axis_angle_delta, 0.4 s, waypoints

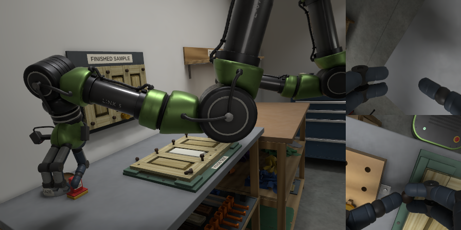R 350 -221 57, 2 -3 -100, -38 92 -3, 3, tips 0 -10 128, 12 10 130, -12 10 130. L 452 438 92, -18 33 -93, 44 -81 -38, 36, tips 0 27 129, 12 -26 130, -12 -26 131. Base. Camera 3 678 320, 56 -81 -19, -83 -55 -9

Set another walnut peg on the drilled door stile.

right position: -0.8 12.3 -0.1; rotation: 0.11 0.03 0.99 10.0; gripper: 0.1; thumb: 0.0 0.3 -0.1; index: 0.0 -0.2 -0.1; middle: 0.0 -0.2 -0.1
left position: 0.0 0.0 0.0; rotation: 0.08 -0.84 -0.54 0.1; thumb: 0.0 0.1 0.0; index: 0.0 0.0 0.0; middle: 0.0 0.0 0.0
base: 0.0 0.0 0.0
